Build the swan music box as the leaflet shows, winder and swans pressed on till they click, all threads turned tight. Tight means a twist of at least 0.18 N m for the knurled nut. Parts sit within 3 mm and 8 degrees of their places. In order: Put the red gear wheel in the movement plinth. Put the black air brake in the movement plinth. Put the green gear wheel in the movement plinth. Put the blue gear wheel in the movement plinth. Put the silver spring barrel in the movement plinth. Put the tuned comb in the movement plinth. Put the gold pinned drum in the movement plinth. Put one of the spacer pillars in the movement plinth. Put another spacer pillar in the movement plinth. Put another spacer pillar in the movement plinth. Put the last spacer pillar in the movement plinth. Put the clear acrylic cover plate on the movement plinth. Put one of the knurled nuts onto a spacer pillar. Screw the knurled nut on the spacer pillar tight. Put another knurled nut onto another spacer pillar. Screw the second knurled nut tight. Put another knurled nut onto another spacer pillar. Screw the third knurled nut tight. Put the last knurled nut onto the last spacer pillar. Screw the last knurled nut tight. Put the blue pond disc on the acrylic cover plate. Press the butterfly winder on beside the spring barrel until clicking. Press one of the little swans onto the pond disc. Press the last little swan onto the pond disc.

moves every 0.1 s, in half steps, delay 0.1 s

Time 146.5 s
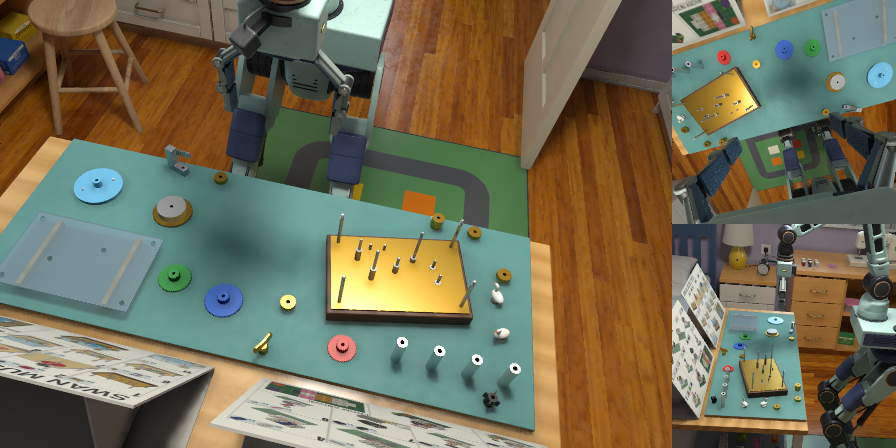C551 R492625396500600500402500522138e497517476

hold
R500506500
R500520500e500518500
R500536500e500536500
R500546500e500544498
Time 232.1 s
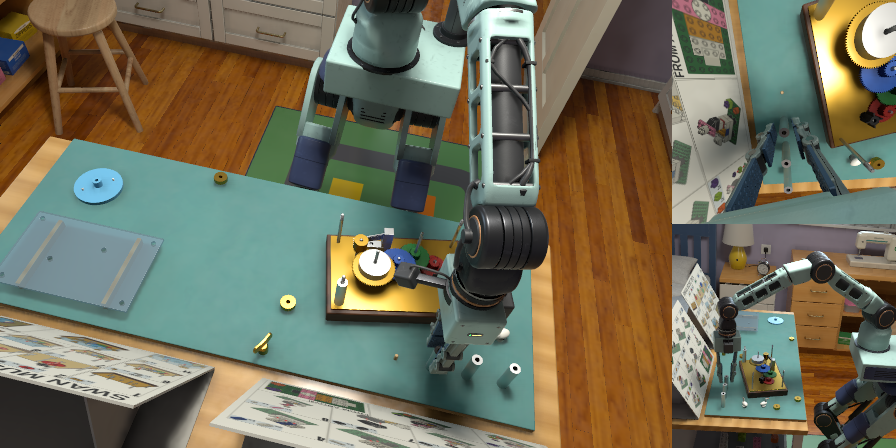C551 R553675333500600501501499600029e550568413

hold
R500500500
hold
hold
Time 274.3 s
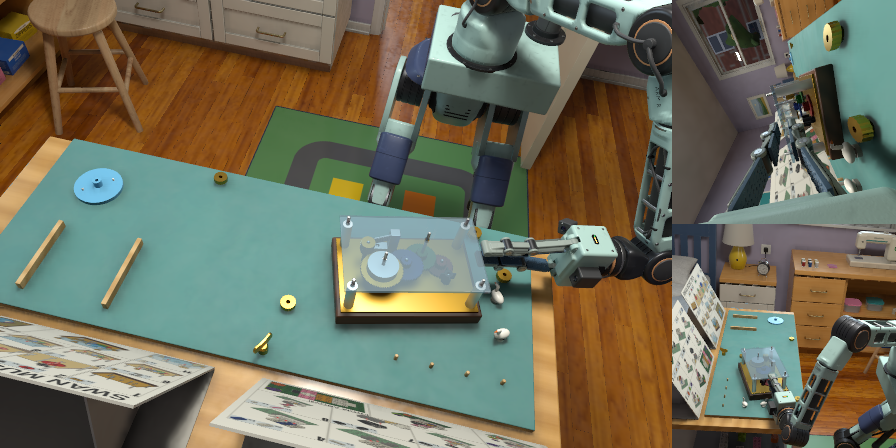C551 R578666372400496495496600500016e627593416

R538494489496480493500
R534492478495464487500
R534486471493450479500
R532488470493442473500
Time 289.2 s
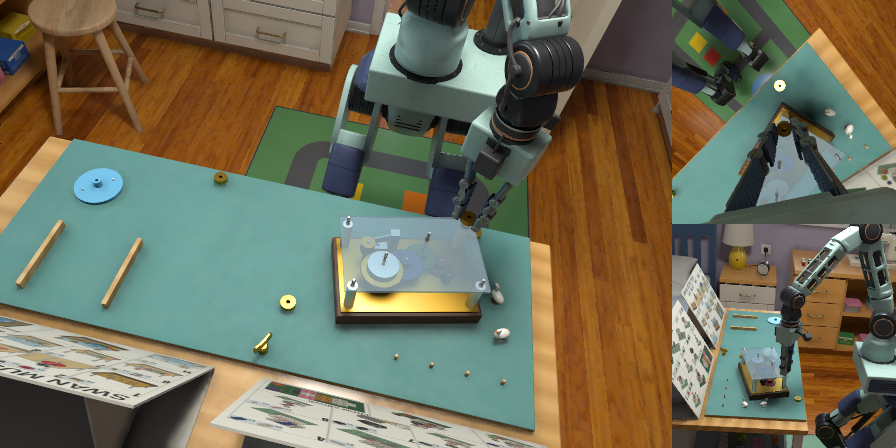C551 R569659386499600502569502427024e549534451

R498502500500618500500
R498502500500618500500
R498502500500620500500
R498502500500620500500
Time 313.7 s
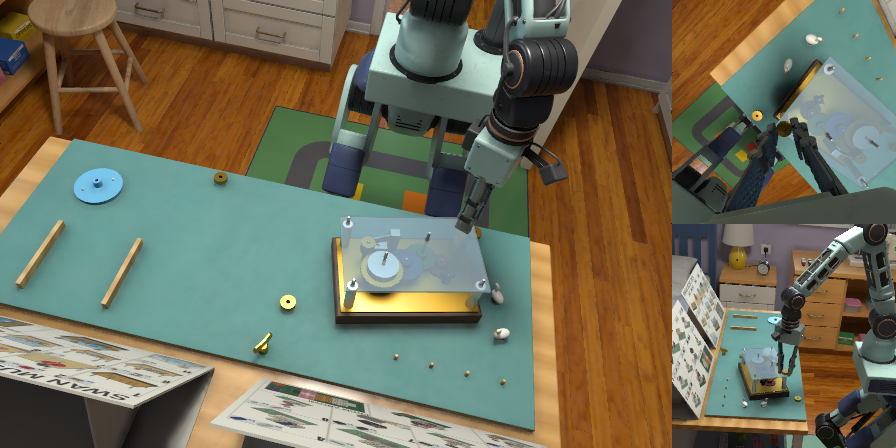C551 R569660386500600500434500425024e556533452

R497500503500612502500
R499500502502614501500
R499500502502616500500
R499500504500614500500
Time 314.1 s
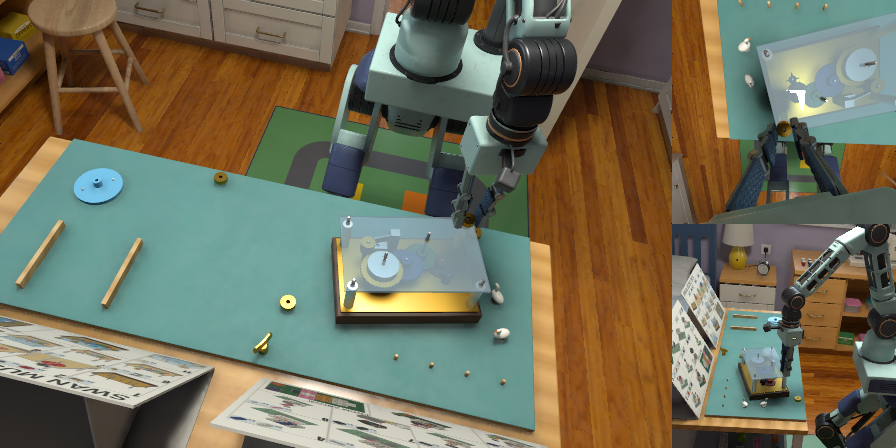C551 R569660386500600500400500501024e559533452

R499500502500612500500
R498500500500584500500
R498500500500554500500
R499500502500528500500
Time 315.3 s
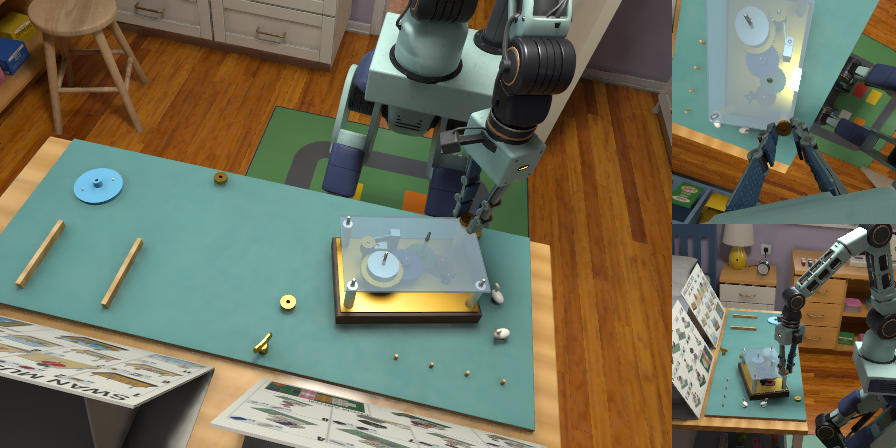C551 R569660386500600500461500592024e562532453

R499500502500540500500
R500500502500516500500
R500500502
hold
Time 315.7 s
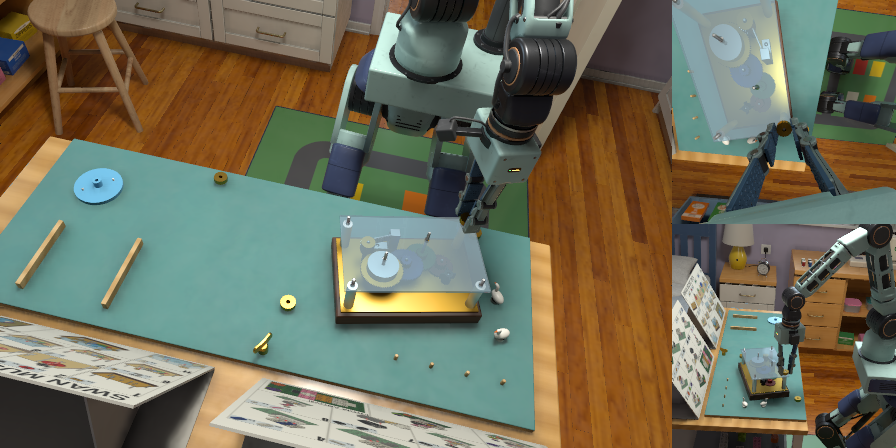C551 R569659386500600500483500599025e563532453

hold
R500500502500500500511
hold
hold
hold
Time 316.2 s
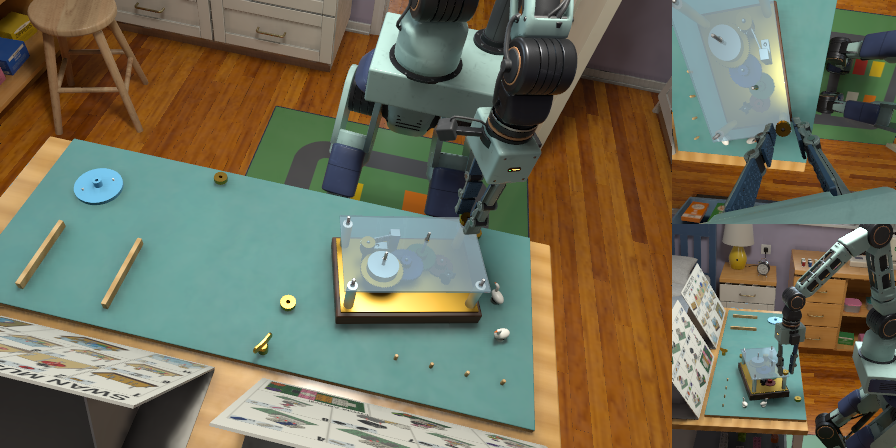C551 R569659386500600500484500599036e563532453

R500488500
R500468500500498500500
R502458501500484500500
R505462505500462500500
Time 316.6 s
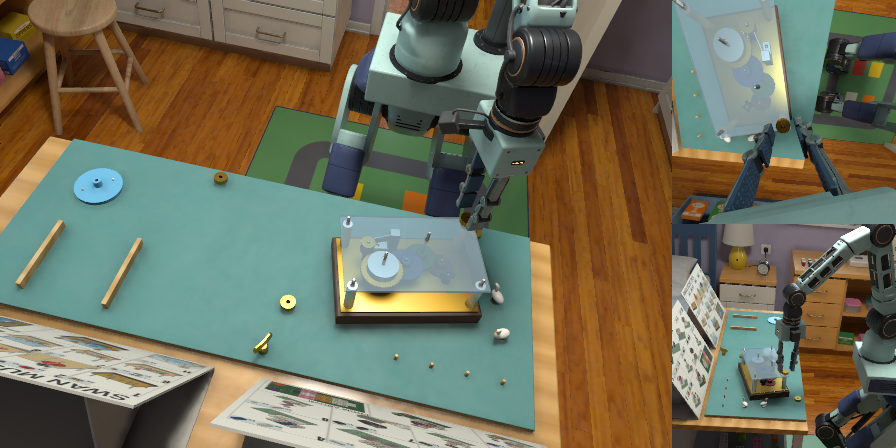C551 R569655387500600500481500598036e563532455

R508478506500446500503
R510492508502436500500
R510500508502434500500
R510504508500432500500
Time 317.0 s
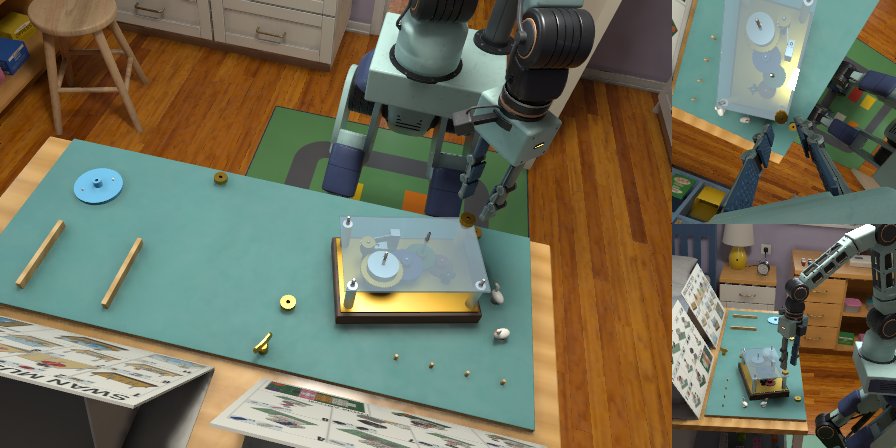C551 R571651388500600500443500582039e562531459

R510504508500432500500
R512502507500434500500
R510502508500432500500
R510502508500434500500
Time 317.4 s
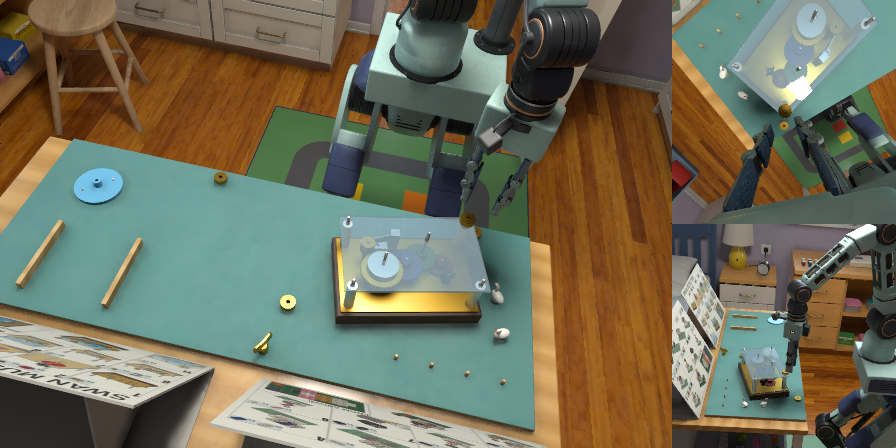C551 R573652390500600500410500544039e562530460

R510502508500432500500
R511504510500432500500
R509504510500434500500
R510502508500432500500
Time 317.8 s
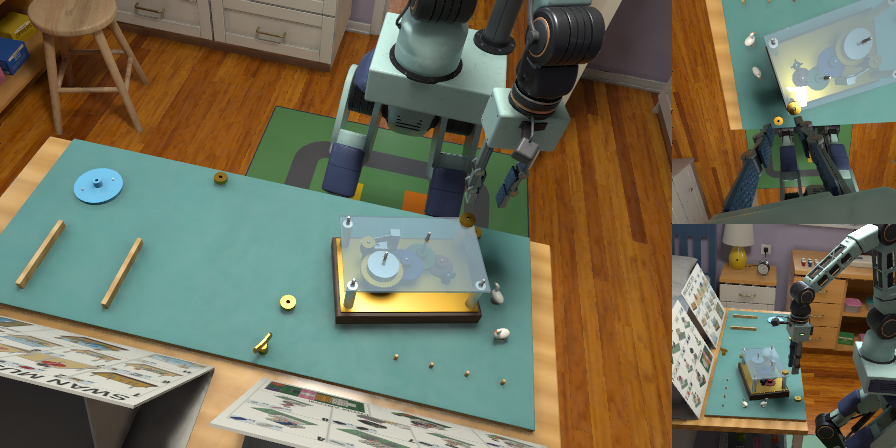C551 R575652391500600500400500500039e562530461

R510502508500432500500
R510502508502434500500
R510502508500432500500
R510502508500434500500
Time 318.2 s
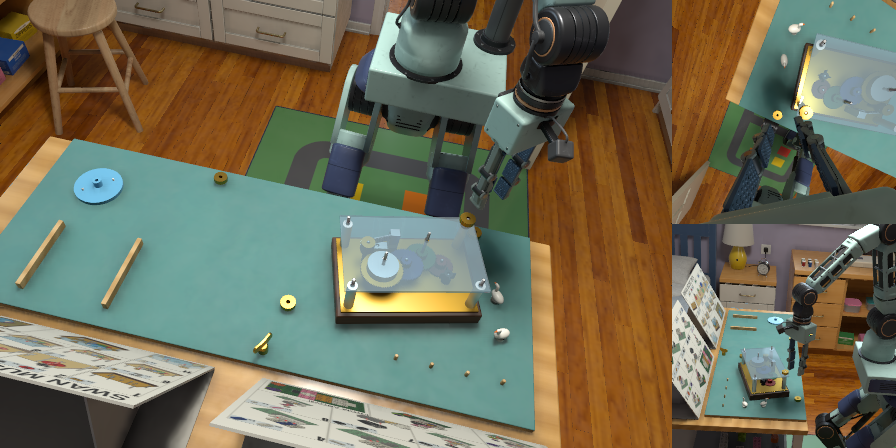C551 R577653393500600500416500446039e562530462

R511502510500432500500
R510504508500432500500
R510504508500432500500
R510506508500434500500
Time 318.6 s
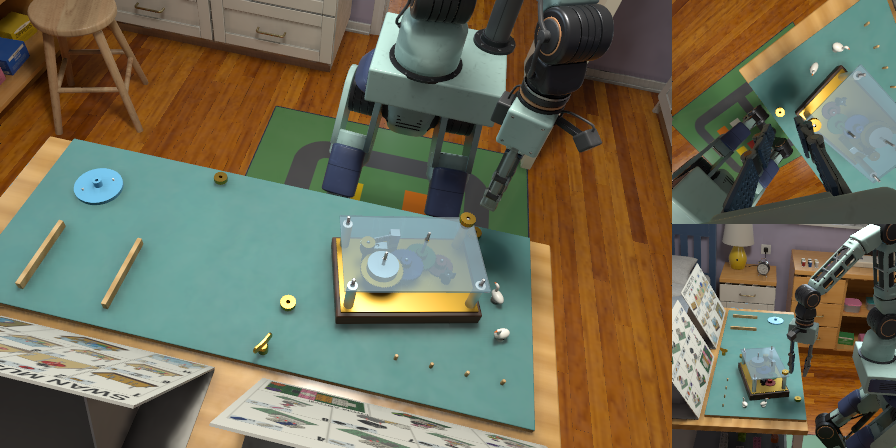C551 R580653395500600500454500411039e561530462

R508520506500446500500
R505546505500462500500
R504564501500480500500
R502570501500492500500
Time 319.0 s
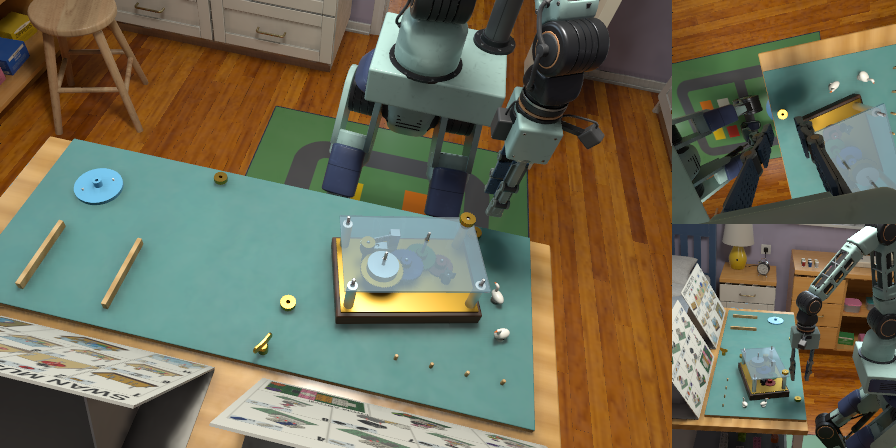C551 R581658396500600500486500401039e561531459

R500558500
R498544500
R500526500
R500512500
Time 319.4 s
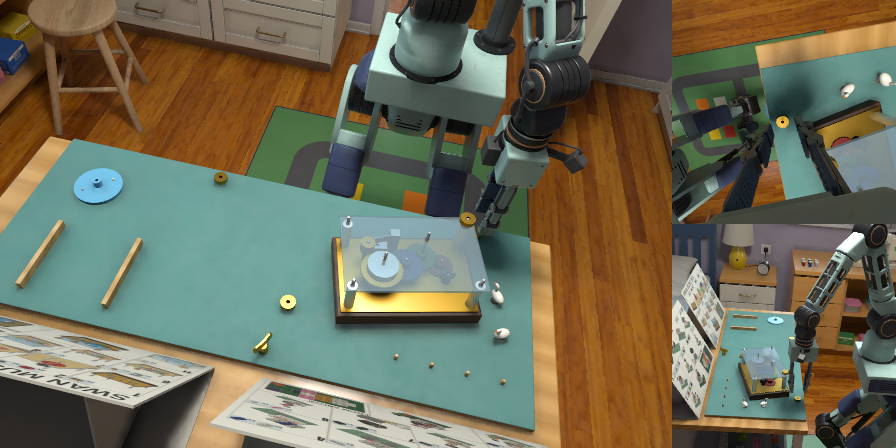C551 R581672397500600501490501400039e561534449

R500504500
hold
hold
R500500500
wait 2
R499514502
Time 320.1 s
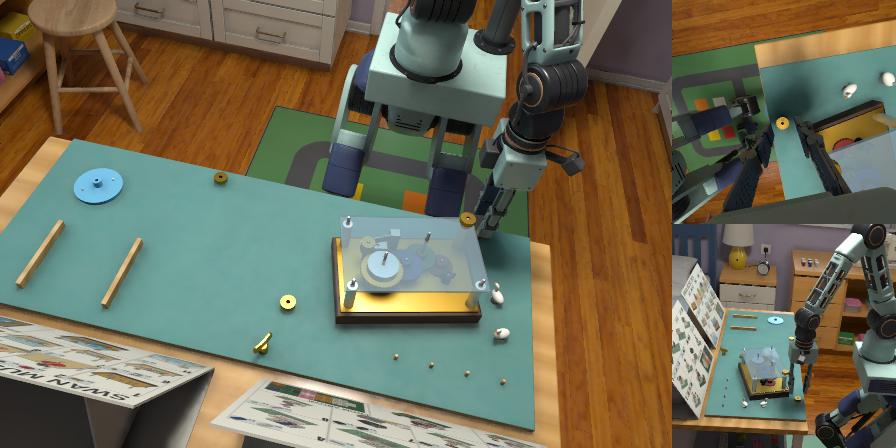C551 R581673397500600500490500401039e562534448

R496530507
R496536507
R497534505
R499528502
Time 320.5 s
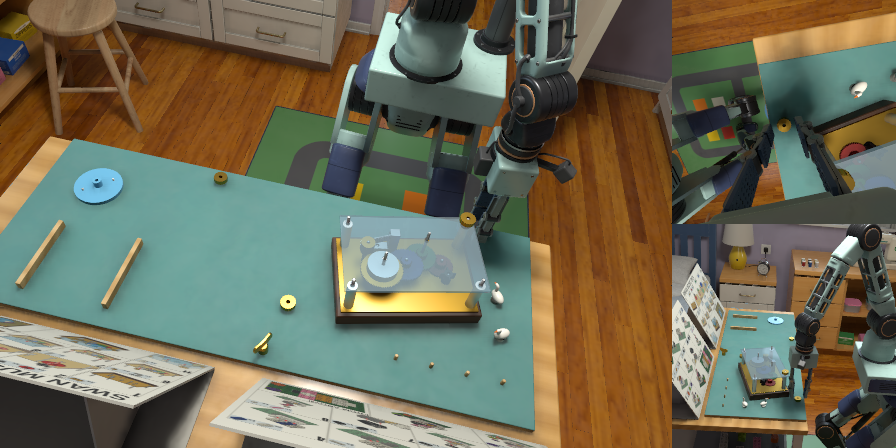C551 R580679398500600500490500401039e562536444

R500518500
R502510500
R500504500
R500502500
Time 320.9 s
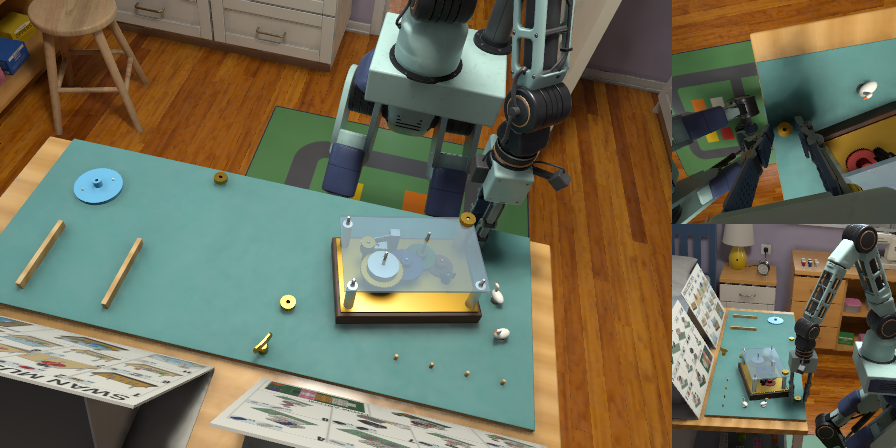C551 R581683398500600500490500401039e562538440

R500500500500500500461
hold
hold
hold
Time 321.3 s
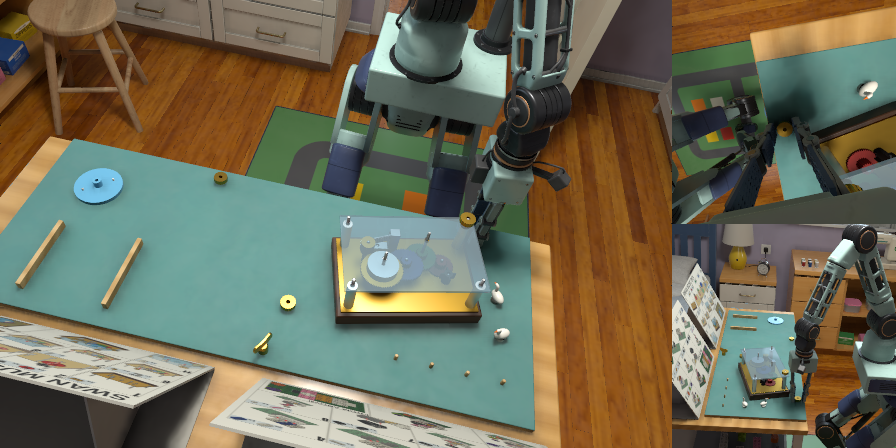C551 R580683398500600500490500401025e562538440

hold
hold
hold
hold
R500478500
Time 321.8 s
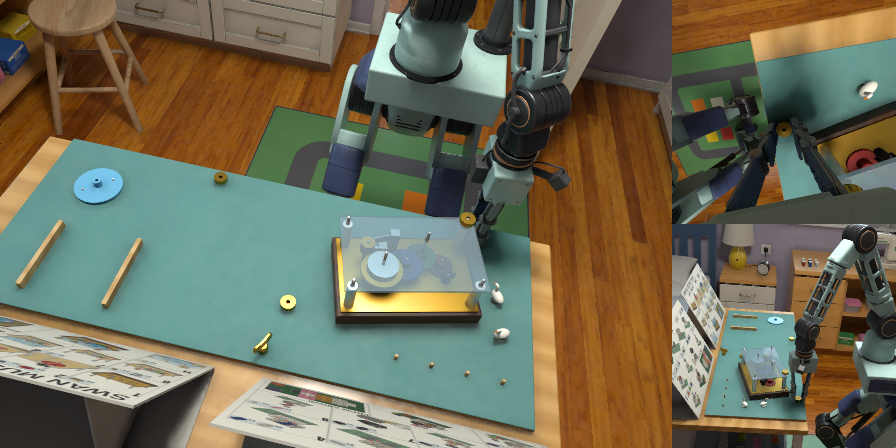C551 R580683398500600500490500401024e562538440

R500456500
R500438498500498500500
R499430496
R498430492502492500500
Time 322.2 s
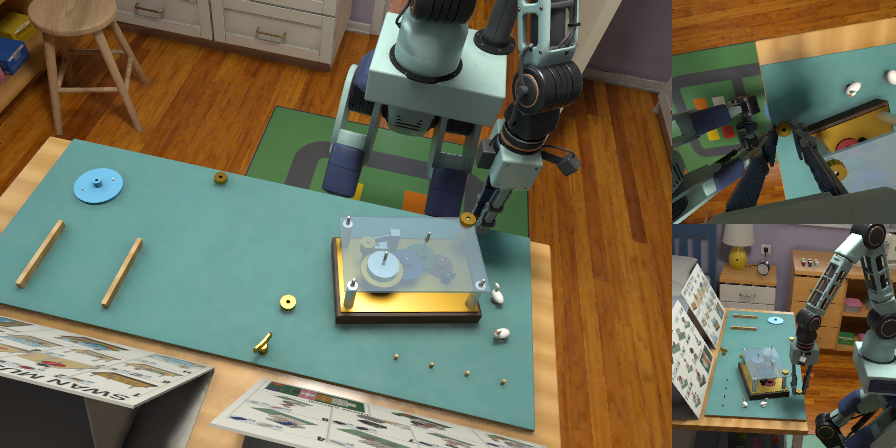C551 R580673397500600500491500400024e561535447

R496430484502484500500
R493434469500472500500
R489440453500458500500
R485458438500444500500
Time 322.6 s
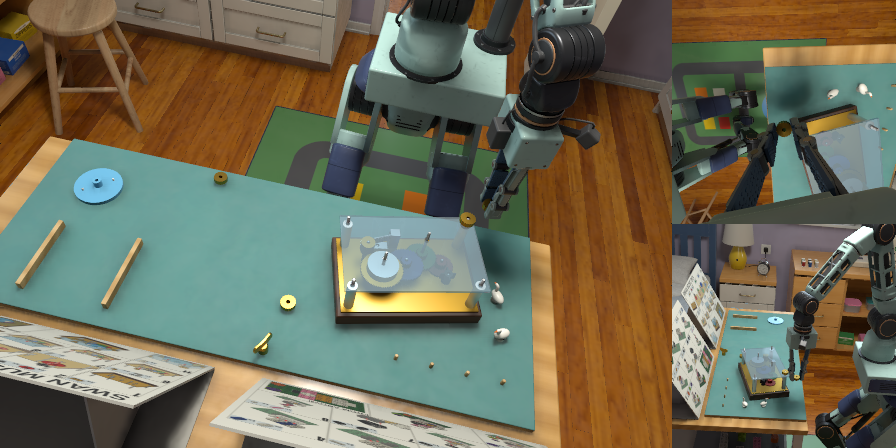C551 R579658393500600500507500400024e560531457

R483480430500436500500
R482494426500434500500
R482498426498432500500
R482502426498432500500
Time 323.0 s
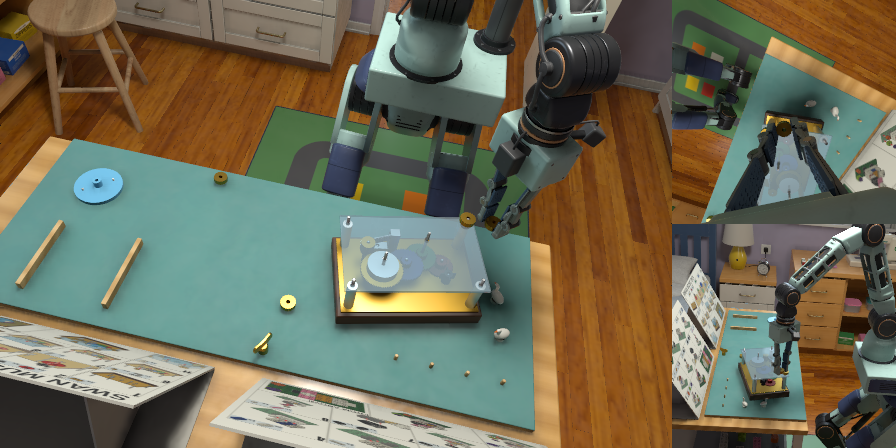C551 R575653377500600501552501415024e557534449

R483502428498432500500
R484502432498438500500
R486500440498444500500
R490504457500460500500
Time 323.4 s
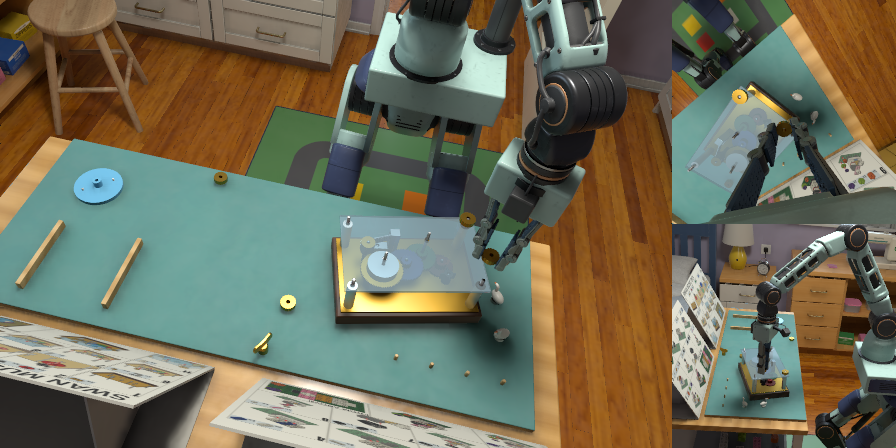C551 R572653362500600501586501449024e552540437

R494506475500476500500
R497506488498488500500
R499504496
R500502500
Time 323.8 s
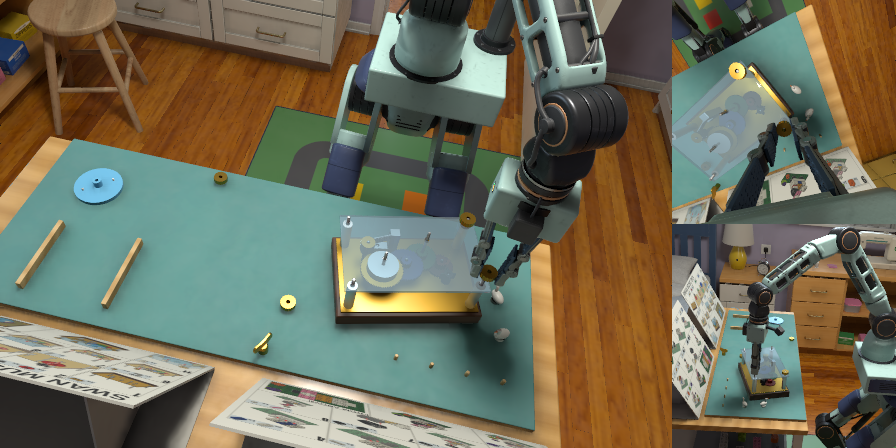C551 R570654357500600501593501464024e549544432

R500500500500500500500
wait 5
R500504502
R499506502
R498508500
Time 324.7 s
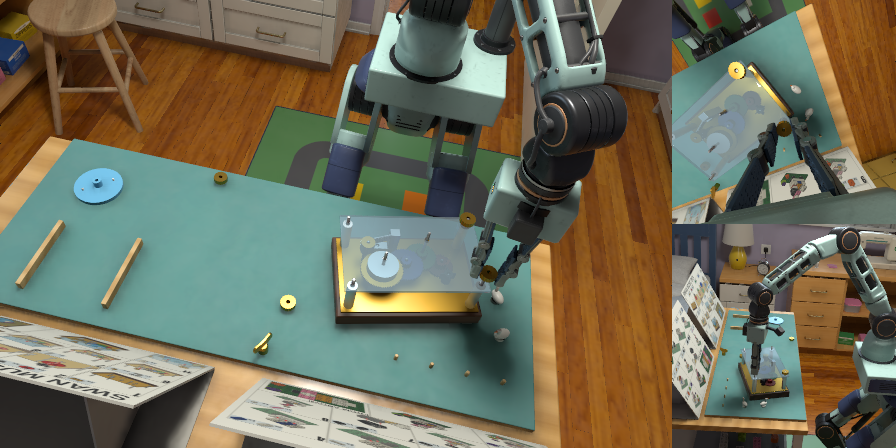C551 R570655357500600500593501464024e549544432

R498508500
R500508500
R500508500
R500508500
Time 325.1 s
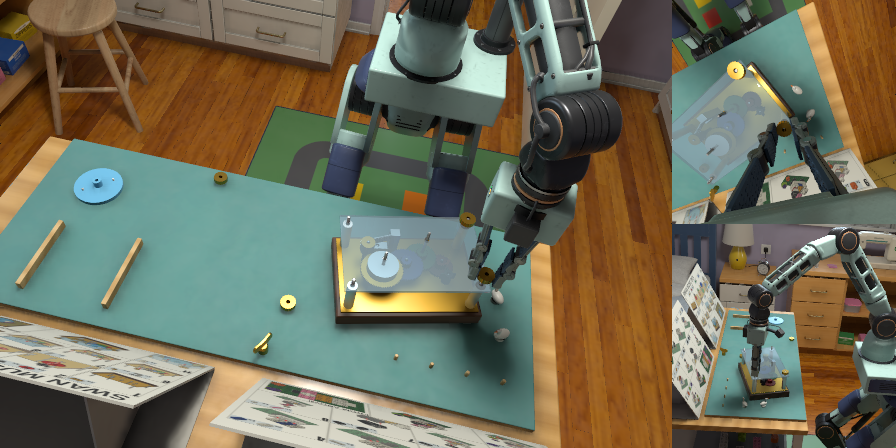C551 R570657357500600500593501464024e549544431

R500510500
R500508500
R500506500502508501500
R500502500502548500500
